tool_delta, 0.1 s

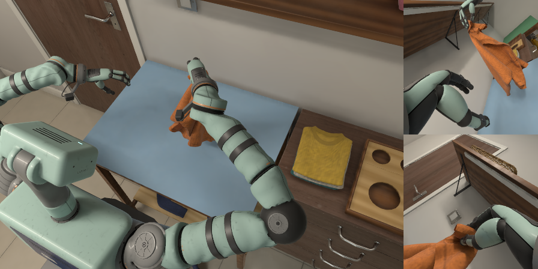R -76 661 642, -1 75 66, -21 -65 73, 0, tips 12 30 105, 19 42 105, 3 43 107. L -360 812 744, 44 89 8, -88 45 -16, 57, tips 13 -4 104, 18 -74 106, 4 -74 105. Base. Camera 1125, -8 83 55, 100 10 0

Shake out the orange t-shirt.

R504516492498491513499t506540476i495474483m501483490 L505503499501501503501t500501501i500500500m500500500 B500500500
